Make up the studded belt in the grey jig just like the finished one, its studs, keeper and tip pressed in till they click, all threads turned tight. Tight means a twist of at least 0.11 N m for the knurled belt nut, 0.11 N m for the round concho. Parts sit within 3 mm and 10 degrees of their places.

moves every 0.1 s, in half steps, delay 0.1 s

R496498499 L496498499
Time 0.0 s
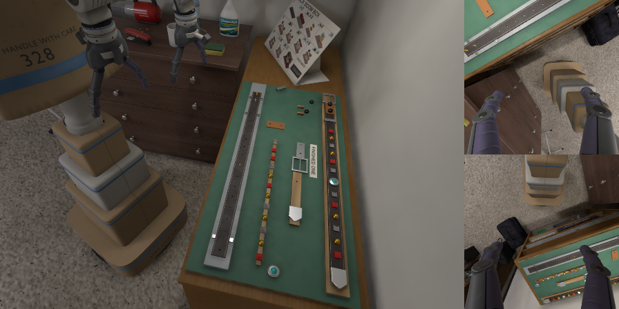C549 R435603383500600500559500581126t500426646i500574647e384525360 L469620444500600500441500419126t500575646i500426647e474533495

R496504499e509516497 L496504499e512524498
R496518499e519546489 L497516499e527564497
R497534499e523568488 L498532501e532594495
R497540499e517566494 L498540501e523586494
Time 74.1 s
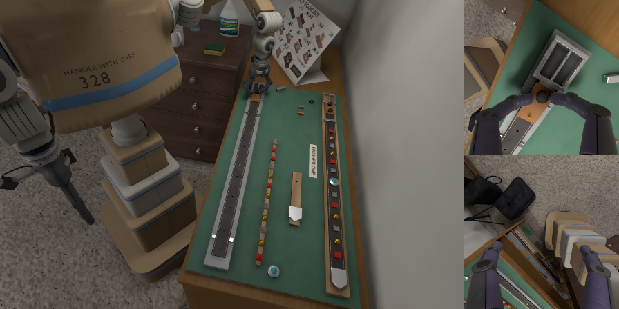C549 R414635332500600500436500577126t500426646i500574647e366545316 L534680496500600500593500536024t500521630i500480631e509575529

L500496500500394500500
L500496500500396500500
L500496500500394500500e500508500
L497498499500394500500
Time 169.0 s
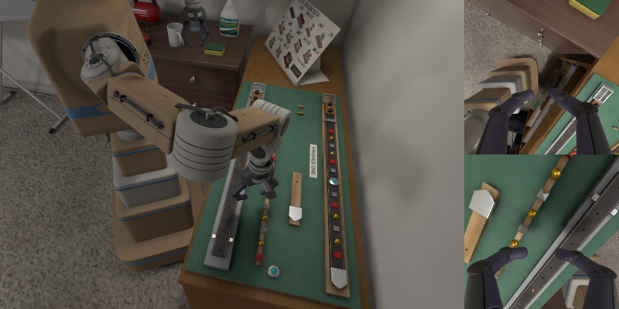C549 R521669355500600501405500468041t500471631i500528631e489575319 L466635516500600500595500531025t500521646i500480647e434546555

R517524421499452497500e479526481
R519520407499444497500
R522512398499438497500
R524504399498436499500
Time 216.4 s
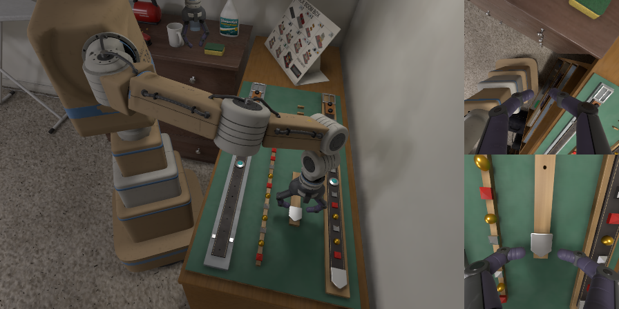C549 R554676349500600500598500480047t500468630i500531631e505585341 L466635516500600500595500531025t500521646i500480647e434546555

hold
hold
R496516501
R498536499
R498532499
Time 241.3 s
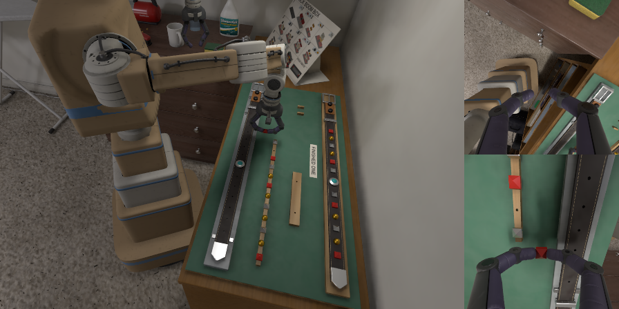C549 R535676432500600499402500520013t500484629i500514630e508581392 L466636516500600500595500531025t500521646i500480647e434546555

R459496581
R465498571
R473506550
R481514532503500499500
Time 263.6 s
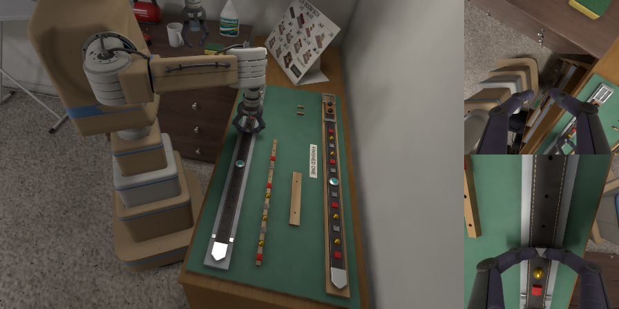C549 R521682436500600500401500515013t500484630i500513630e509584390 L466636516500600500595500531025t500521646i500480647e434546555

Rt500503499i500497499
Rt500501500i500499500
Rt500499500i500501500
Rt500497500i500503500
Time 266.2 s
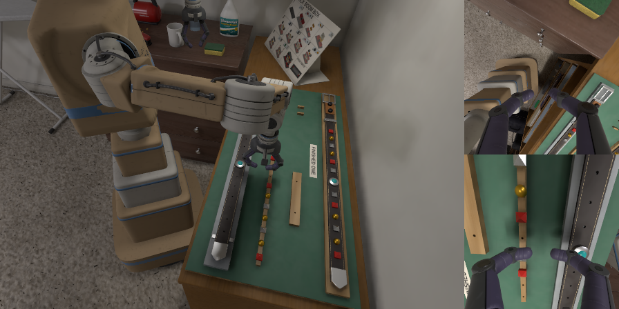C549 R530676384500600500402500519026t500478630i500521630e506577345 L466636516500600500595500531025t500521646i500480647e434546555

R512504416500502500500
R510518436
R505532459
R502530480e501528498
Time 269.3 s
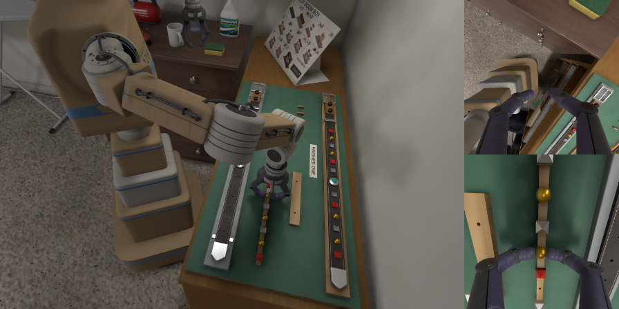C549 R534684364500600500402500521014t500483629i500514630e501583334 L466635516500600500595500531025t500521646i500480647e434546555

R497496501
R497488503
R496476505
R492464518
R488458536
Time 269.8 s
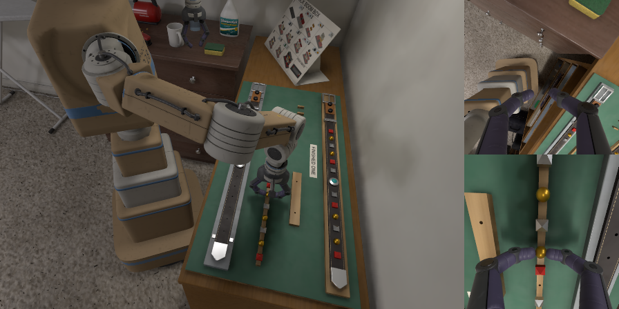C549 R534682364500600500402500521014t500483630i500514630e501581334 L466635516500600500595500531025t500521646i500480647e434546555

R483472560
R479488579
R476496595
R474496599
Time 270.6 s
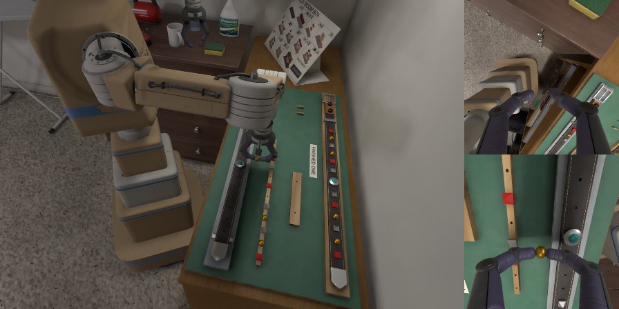C549 R526676398500600499402500521014t500483630i500514630e509580355 L466636516500600500595500531025t500521646i500480647e434546555

R476496595
R477498585
R480504569
R485514548
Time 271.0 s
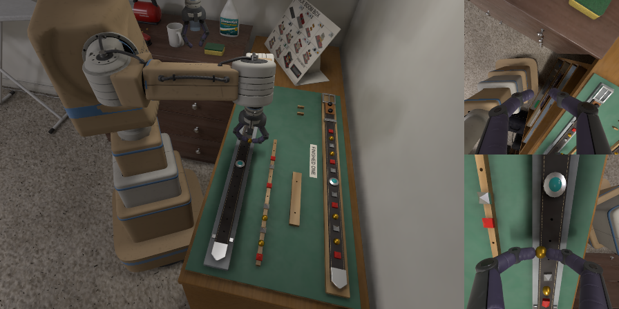C549 R521676419500600500402500521014t500483630i500514630e511581373 L466636516500600500595500531025t500521646i500480647e434546555

R492518525
R498516508
R498510499
hold
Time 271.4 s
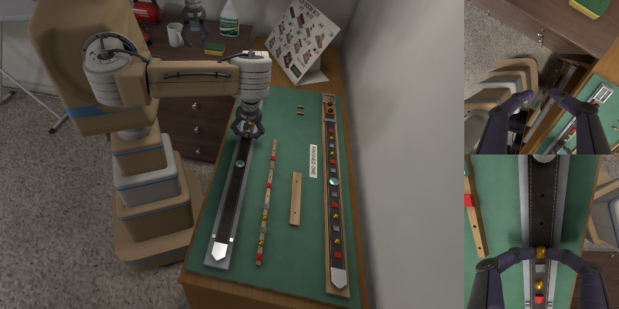C549 R519679426500600500402500521014t500483630i500514630e511584380 L466636516500600500595500531025t500521646i500480647e434546555

hold
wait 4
R499498497
R499498496
hold
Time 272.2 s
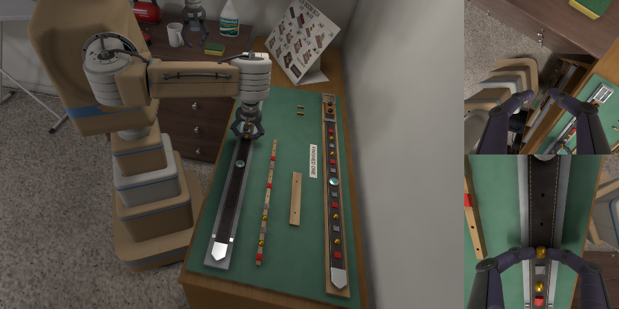C549 R519681426500600500402500521014t500483630i500514630e511585380 L466636516500600500595500531025t500521646i500480647e434546555

hold
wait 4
R496498499500498500500
R496500499
R496502499
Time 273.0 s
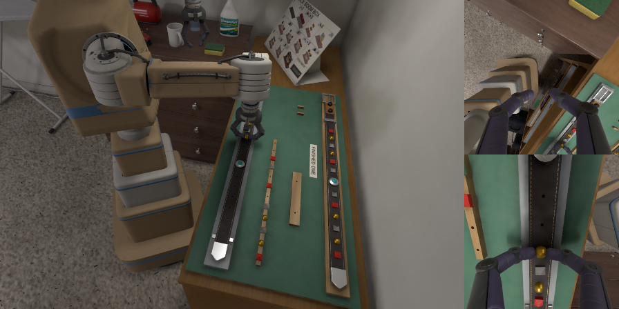C549 R519681426500600500402500520014t500483630i500514630e511585380 L466636516500600500595500531025t500521646i500480647e434546555

R496502499
R499502497
R499502497
hold
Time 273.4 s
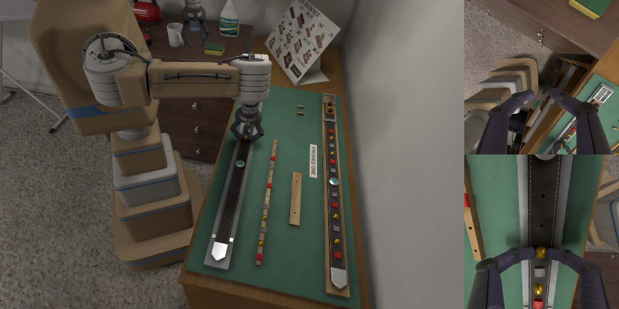C549 R519682426500600500402500520014t500483630i500513630e511585380 L466636516500600500595500531025t500521646i500480647e434546555

hold
hold
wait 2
R498498499
R498496499
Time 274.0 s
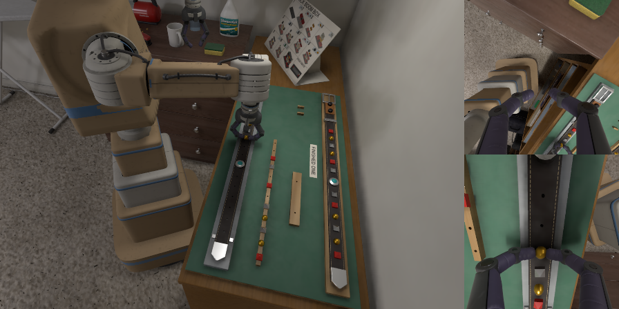C549 R519682426500600500402500520014t500483630i500513629e511585380 L466636516500600500595500531025t500521646i500480647e434546555

R499496497
R499496497501500498500
R499498497
R496500499
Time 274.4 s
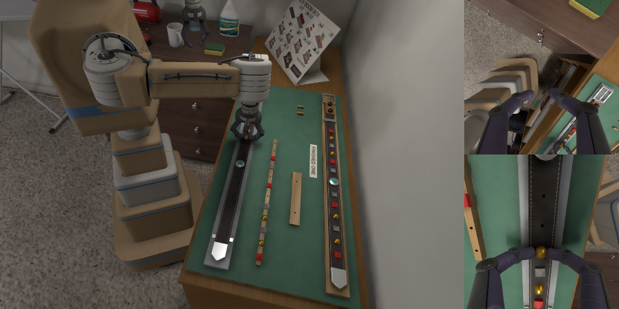C549 R519681426500600500402500520014t500483630i500513630e511585380 L466636516500600500595500531025t500521646i500480647e434546555

R496502499
R498502499t500504498i500496500
hold
hold
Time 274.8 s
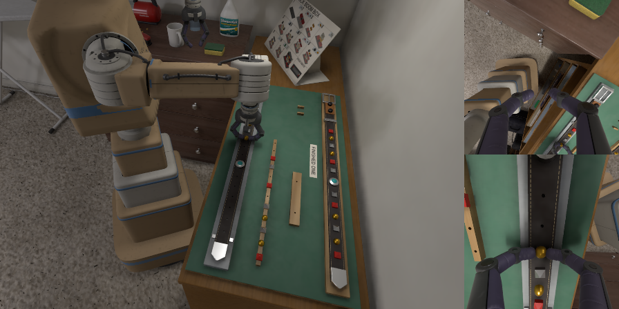C549 R519682426501600500402501520014t500484629i500514630e511586380 L466636516500600500595500531025t500521646i500480647e434546555

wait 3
Rt500502499i500498499
Rt500499500i500499500
Rt500498500i500502500
Rt500496500i500504500
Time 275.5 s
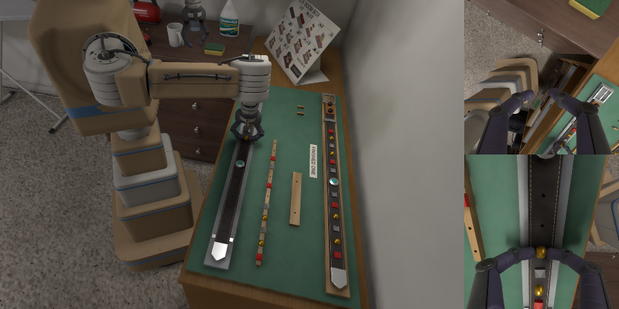C549 R519682426500600500402500520015t500483630i500514631e511586380 L466636516500600500595500531025t500521646i500480647e434546555

Rt500496500i500505500
hold
Rt500499500i500504501
Ri500504501
hold
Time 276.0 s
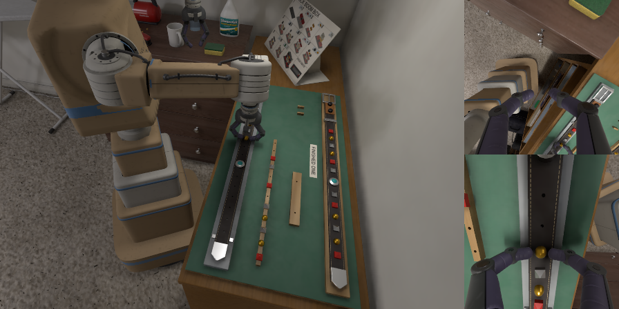C549 R519682426500600500402500520023t500478630i500518630e511586380 L466636516500600500595500531025t500521646i500480647e434546555

Ri500503501
R499492497
R499480496
R507472490
R520468477
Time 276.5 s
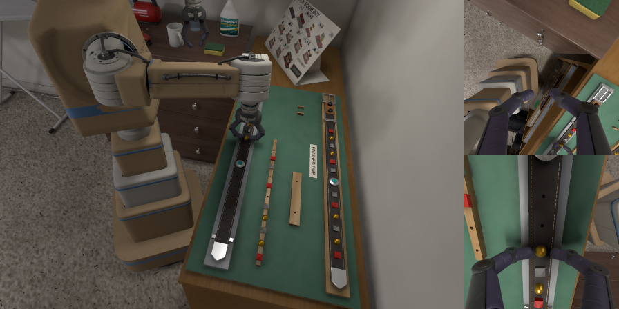C549 R519680426500600500402500520026t500479630i500521631e511585379 L466636516500600500595500531025t500521646i500480647e434546555

R538476460i500500499
R557486441
R566496431i500499500
R569498430
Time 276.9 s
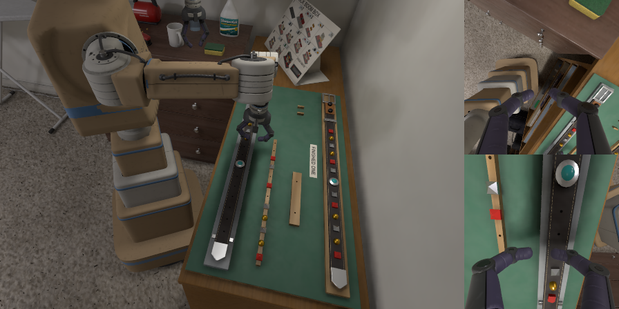C549 R525676420500600500402500520026t500479630i500521631e511581372 L466636516500600500595500531025t500521646i500480647e434546555

R563508436
R546526454
R526534473
R509530486
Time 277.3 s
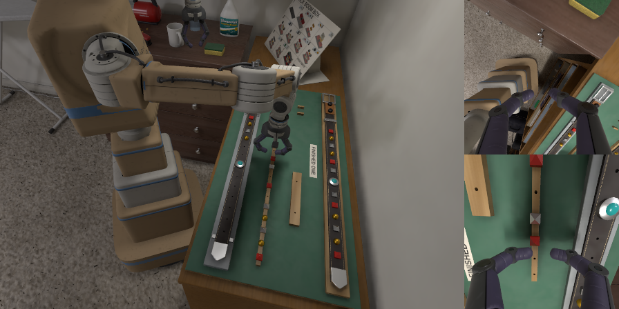C549 R540678406500600500402500520025t500479630i500520631e511583367 L466635516500600500595500531025t500521646i500480647e434546555

R499518496
R498506499
hold
hold
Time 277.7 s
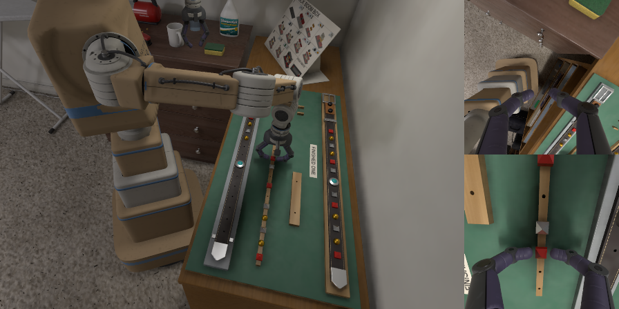C549 R542684403500600500402500520025t500479630i500520631e511586367 L466635516500600500595500531025t500521646i500480647e434546555

hold
hold
hold
hold
R496496501
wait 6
Rt500505501i500495500
hold
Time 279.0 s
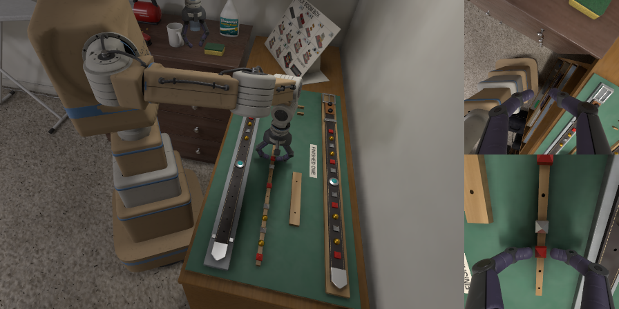C549 R542684403500600500402500520025t500479630i500520631e511586368 L466636516500600500595500531025t500521646i500480647e434546555

Rt500504500i500495500
Rt500503500i500495500
Rt500498500i500495500
Rt500499499i500499499
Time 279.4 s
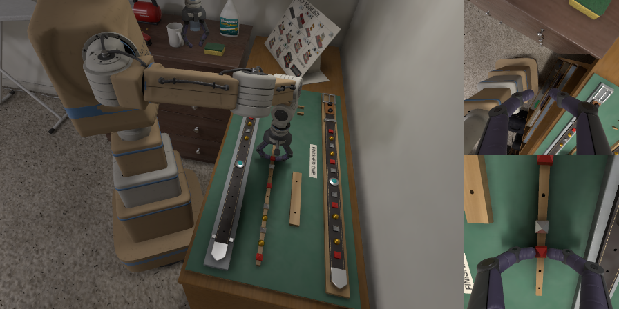C549 R542684403500600500402500520015t500483630i500515631e511586368 L466636516500600500595500531025t500521646i500480647e434546555

Rt500501498i500497497
Rt500504498i500496497
hold
Ri500496499
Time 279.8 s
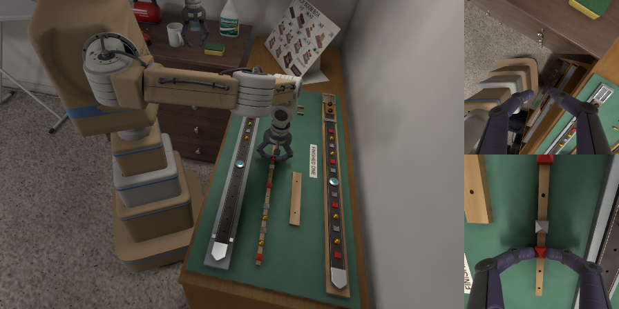C549 R542684403500600500402500520014t500483629i500513630e511586368 L466636516500600500595500531025t500521646i500480647e434546555

Rt500503499
hold
R498492499i500495498e503490511
R496482499e504486508
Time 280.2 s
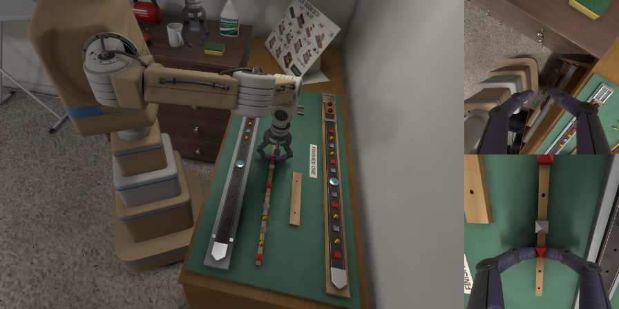C549 R542684403500600500402500520013t500483630i500513630e511586368 L466636516500600500595500531025t500521646i500480647e434546555

R488468505
R475460511
R458464520
R436480530499500502500
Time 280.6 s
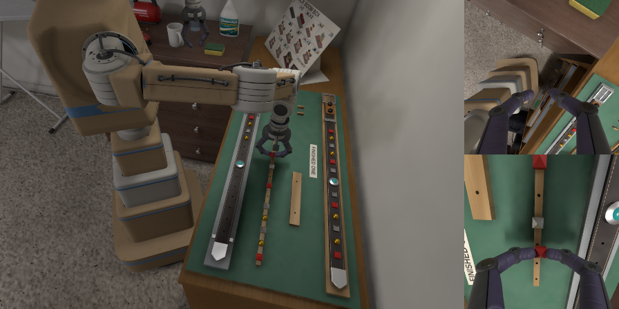C549 R540678405501600500402501520013t500483630i500513630e511581366 L466636516500600500595500531025t500521646i500480647e434546555

R425492537
R420498539
R428502536
R443510526
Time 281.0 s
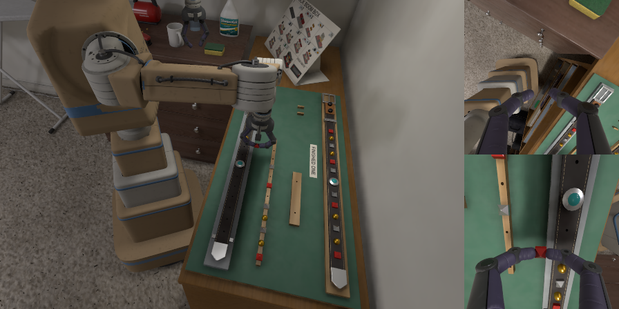C549 R527676411500600500402500520013t500483630i500513630e511581367 L466636516500600500595500531025t500521646i500480647e434546555

R465516516
R483518507
R494514500
hold
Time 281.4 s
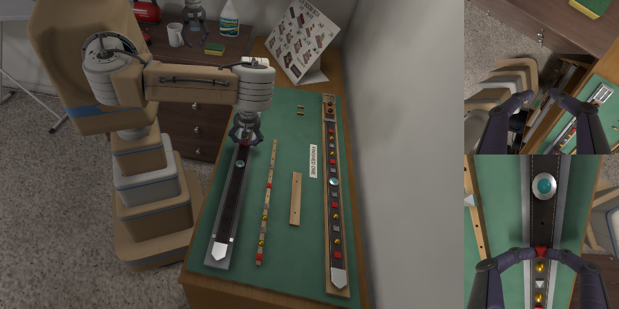C549 R517679416500600500402500520013t500483630i500513630e511584370 L466636516500600500595500531025t500521646i500480647e434546555

R498500499
hold
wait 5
R499498497
R499500496
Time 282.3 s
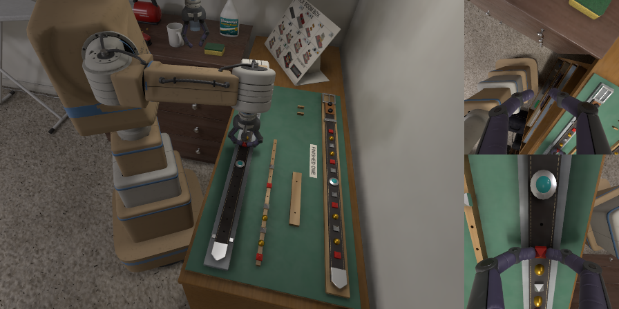C549 R517681416500600500402500520013t500483630i500513630e511584370 L466636516500600500595500531025t500521646i500480647e434546555

hold
R497502497
R496504499
R498502499
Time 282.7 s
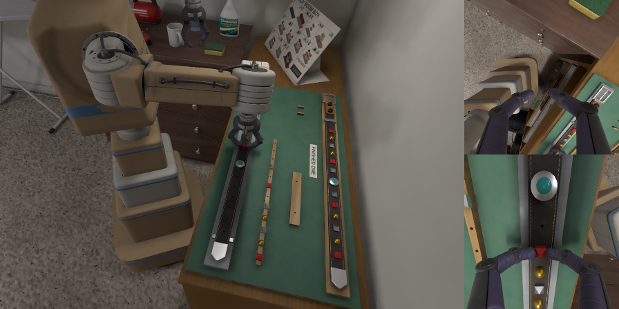C549 R517681416500600500402500520013t500483630i500513630e511585370 L466636516500600500595500531025t500521646i500480647e434546555

R498500499
hold
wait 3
Rt500502499i500498499
Rt500501500i500499500
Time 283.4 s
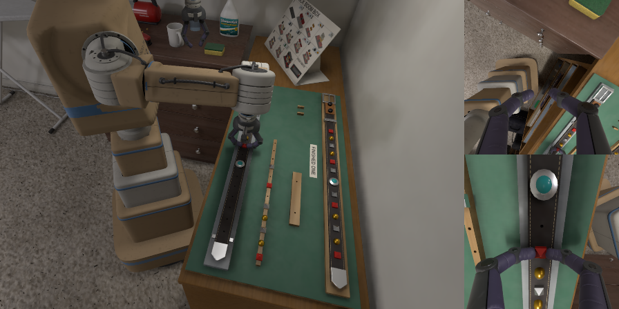C549 R517682416500600500402500520013t500483630i500513630e511585370 L466636516500600500595500531025t500521646i500480647e434546555

Rt500498500i500502500
Rt500495500i500504500
Rt500495500i500505500
Rt500497500i500505500
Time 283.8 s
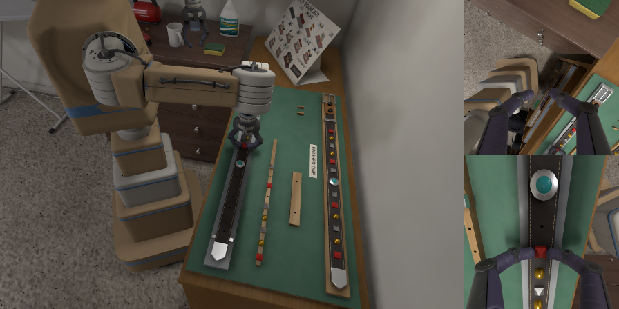C549 R517682416500600500402500520016t500482630i500514631e511585370 L466636516500600500595500531025t500521646i500480647e434546555

hold
Rt500501500i500502500
Rt500501500
hold
R498490499
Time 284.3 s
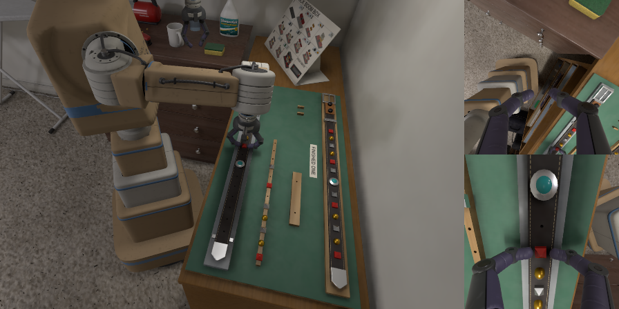C549 R517682416500600500402500520024t500479630i500520631e511585370 L466636516500600500595500531025t500521646i500480647e434546555

R499480497
R507472490
R520470477
R538476460
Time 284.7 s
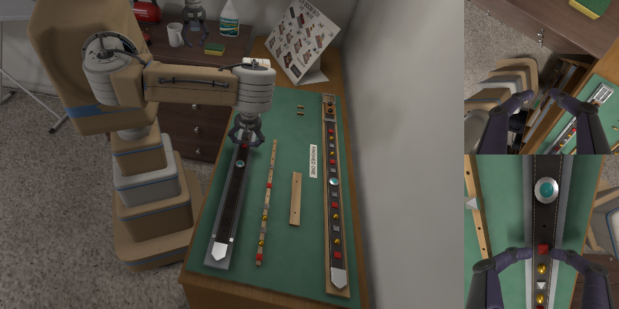C549 R518678415500600500402500520024t500479630i500520631e511583369 L466636516500600500595500531025t500521646i500480647e434546555

R556488443e498484466
R566496433
R571498428
R562508438
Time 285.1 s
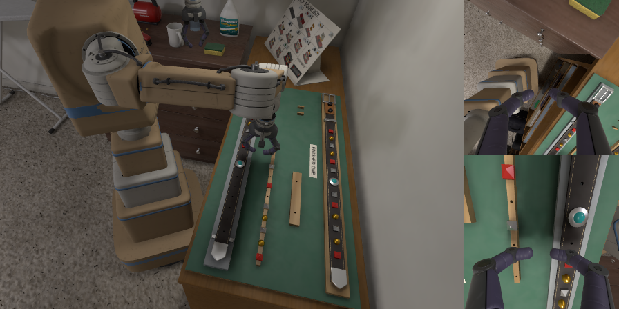C549 R531676402500600500402500520024t500479630i500520631e510580361 L466636516500600500595500531025t500521646i500480647e434546555

R544526455
R526534473
R510530489
R499518497
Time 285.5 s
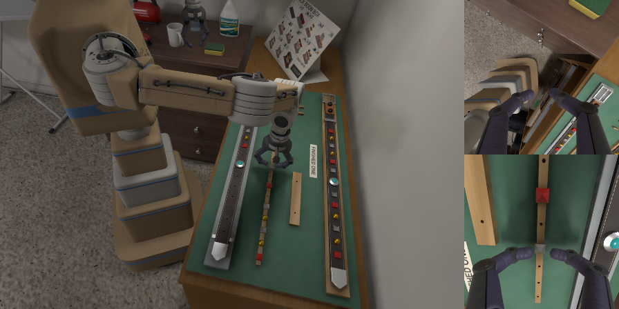C549 R540682393499600500402499520024t500479630i500520631e510583358 L466635516500600500595500531025t500521646i500480647e434546555

hold
hold
hold
hold
hold
